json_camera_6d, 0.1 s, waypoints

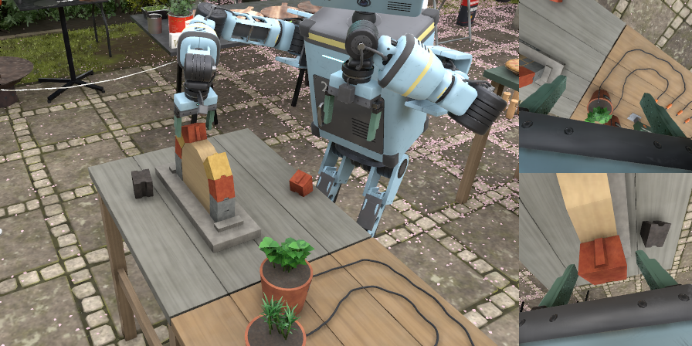R -190 -129 1456, -15 70 69, -86 26 -44, 86. L 212 -110 1188, -3 83 55, 75 39 -54, 110. Base. Camera 1771, 3 -84 -55
{"right": {"position": [-0.190, -0.129, 1.456], "rotation": [0.488, 0.662, -0.569, -0.861, 0.256, -0.440], "gripper": 0.086}, "left": {"position": [0.212, -0.110, 1.188], "rotation": [0.662, -0.393, 0.638, 0.749, 0.386, -0.539], "gripper": 0.110}, "base": [0.000, 0.000, 0.000]}

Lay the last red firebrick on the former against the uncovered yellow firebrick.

{"right": {"position": [-0.190, -0.140, 1.439], "rotation": [0.481, 0.671, -0.564, -0.863, 0.248, -0.441], "gripper": 0.088}, "left": {"position": [0.213, -0.111, 1.188], "rotation": [0.663, -0.392, 0.638, 0.748, 0.385, -0.541], "gripper": 0.110}, "base": [0.000, 0.000, 0.000]}
